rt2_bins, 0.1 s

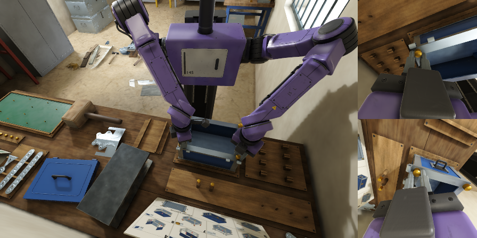R 450 -72 136, 0 0 -100, -94 -33 0, 18. L 487 161 137, 0 0 -100, -64 -77 0, 18. Base. Camera 815 -25 765, -62 -10 -78, -10 99 -4

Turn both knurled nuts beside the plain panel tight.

0 128 128 128 128 128 128 254 128 128 128 128 128 128 255 128 128 128
